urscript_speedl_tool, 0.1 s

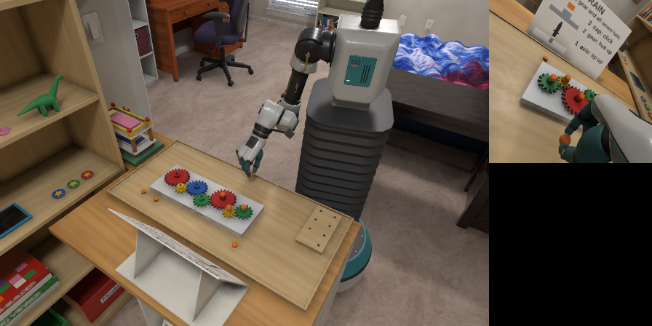R 32 796 881, 0 100 0, -69 0 -72, 6, tips 15 31 124, 16 59 126, 7 45 62, -10 43 56, -22 41 51. Base. Camera 886, 1 65 76, 100 -1 0

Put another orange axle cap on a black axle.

speedl(in_tool([0.000, 0.000, 0.000, 0.00, 0.00, 0.00]), a=5)
rq_move(255)
set_thumb([0.000, 0.000, 0.000])
set_index([0.000, 0.000, 0.000])
set_middle([0.000, 0.000, 0.000])
set_ring([0.000, 0.000, 0.000])
set_little([0.000, 0.000, 0.000])
set_base([-0.021, -0.105, 0.00])
